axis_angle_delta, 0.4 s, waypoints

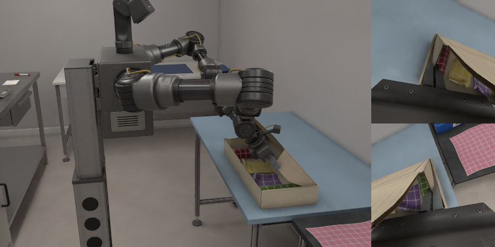R 568 -251 174, 63 -1 -78, -10 -99 -7, 2. L 569 239 171, 63 -1 -78, 9 -99 8, 2. Base. Camera 32 -1397 776, 16 93 -34, 98 -17 -1

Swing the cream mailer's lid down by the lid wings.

right position: -0.6 0.0 -1.5; rotation: 0.08 -1.00 0.01 2.2; gripper: 0.4
left position: -0.5 -0.1 -1.3; rotation: 0.11 -0.98 0.15 2.2; gripper: 0.4
base: 0.0 0.0 0.0
